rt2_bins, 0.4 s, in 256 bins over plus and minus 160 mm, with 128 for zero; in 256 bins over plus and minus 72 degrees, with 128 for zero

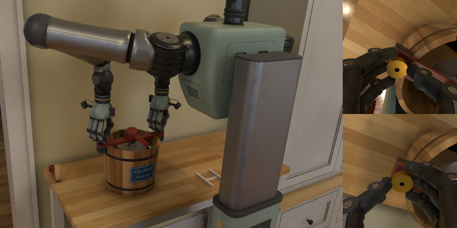R 387 37 232, -1 0 -100, -43 90 1, 24, tips 0 -19 145, 23 14 145, 0 23 147, -23 14 146. L 385 296 233, 0 2 -100, 46 -89 -2, 23, tips 0 18 144, 23 -12 145, 0 -23 147, -23 -13 145. Base. Camera -789 783 806, 78 -53 -35, -54 -84 6

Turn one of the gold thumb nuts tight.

0 126 127 128 128 128 41 238 128 128 128 128 128 128 128 128 129 128 128 128 125 128 128 127 129 38 239 128 128 128 128 128 128 128 128 128 128 128 128 128 128 128
